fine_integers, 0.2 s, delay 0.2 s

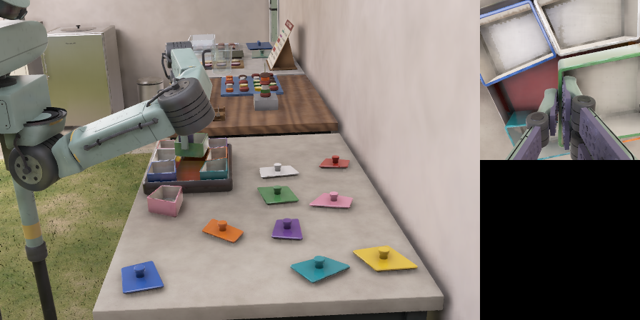R 504 309 929, 0 -1 -100, 23 97 -1, 3. Base. Camera 712 -1125 1409, -4 94 -35, 100 3 -4
50391,30946,92856,3604,31194,-124,338,0,0,0

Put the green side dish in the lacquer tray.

50399,30946,92020,3471,31216,77,38,13,26,2
